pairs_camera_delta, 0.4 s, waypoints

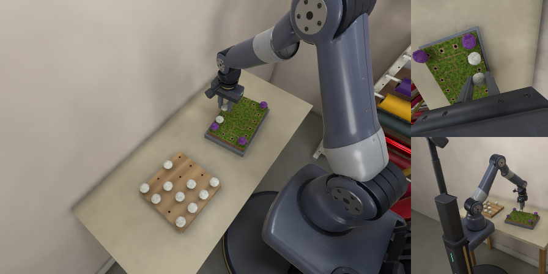R 77 -118 849, 0 52 86, -85 -45 27, 28. Base. Camera 770, -1 -52 -86

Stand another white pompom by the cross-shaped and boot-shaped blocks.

position x=+0 y=+3 z=+2 rotation rx=+0.3 ry=-0.1 rz=-0.2 grip=-9 | base forward=+0 left=-1 turn_left=+0.0
